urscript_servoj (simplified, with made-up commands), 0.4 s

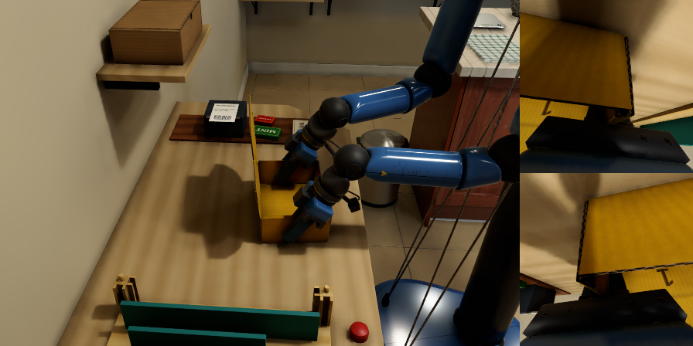R joints -20 5 88 -18 -64 30, 565 -102 32, 56 -10 -82, 11 99 -4, 15. L joints -12 7 86 -5 -60 7, 586 123 28, 54 -4 -84, 11 99 2, 14. Torso joints 831. Base. Camera 770 908 755, -12 -81 -57, -99 15 0
right: servoj([-0.3558, 0.0894, 1.5406, -0.3223, -1.1169, 0.5208])
right: rq_move(215)
left: servoj([-0.2103, 0.1136, 1.5066, -0.0838, -1.0512, 0.1164])
left: rq_move(217)
set_torso([0.831])
set_base([0.000, 0.000, 0.0000])

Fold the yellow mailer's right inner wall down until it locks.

right: servoj([-0.3680, 0.1118, 1.4515, -0.3712, -1.0875, 0.5472])
right: rq_move(193)
left: servoj([-0.2145, 0.1123, 1.4902, -0.0973, -1.0259, 0.1256])
left: rq_move(224)
set_torso([0.830])
